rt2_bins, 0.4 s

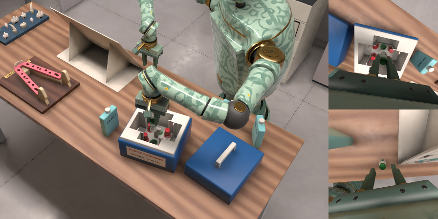R 459 -131 80, 0 0 -100, 69 -73 0, 44. L 564 280 190, 0 0 -100, 77 -64 0, 19. Base. Camera 782 1094 1215, -20 -63 -75, -95 30 0

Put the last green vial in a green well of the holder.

0 126 129 111 128 128 128 153 128 128 91 127 126 128 222 128 128 128
